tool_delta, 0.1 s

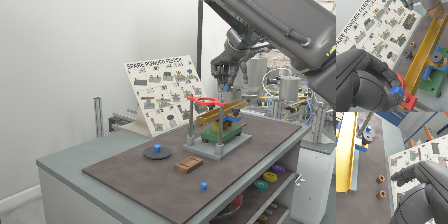R 262 207 1088, -2 100 -3, -95 -3 -32, 81, tips 13 -11 103, 20 89 104, 5 89 105, -8 34 56, -18 33 50. L 167 163 792, -2 100 5, 33 6 -94, 5, tips 12 -30 104, 20 -49 105, 4 -47 105, -9 -36 47, -18 -35 43. Base. Camera 397, 0 29 96, 100 0 0

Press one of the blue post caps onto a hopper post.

R444468498501498526500t500501500i500500500m500500500r500500500l500500499 L493496509500500500495t502485495i498511495m500506497r500501500l500500500 B500500500
